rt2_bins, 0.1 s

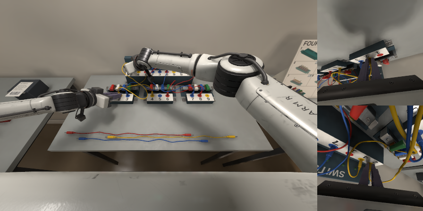R 688 162 100, 62 45 -64, -59 81 -2, 9. L 532 227 49, 70 -30 -65, 41 91 1, 9. Base. Head 0 54. Camera 137 -2 493, 59 0 -81, 0 -100 0

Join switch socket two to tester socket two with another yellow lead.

0 128 129 136 132 122 129 207 129 127 135 125 121 127 216 128 128 128 128 128
